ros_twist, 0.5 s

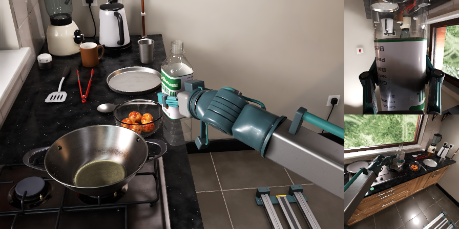R 856 704 300, 89 33 -31, -35 94 0, 59. Camera 47 795 751, 84 -9 -53, -10 -99 0

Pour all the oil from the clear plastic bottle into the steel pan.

twist: {linear: {x: 0.000, y: 0.000, z: 0.000}, angular: {x: 0.00, y: 0.00, z: 0.00}}
gripper: {position: 0.056}
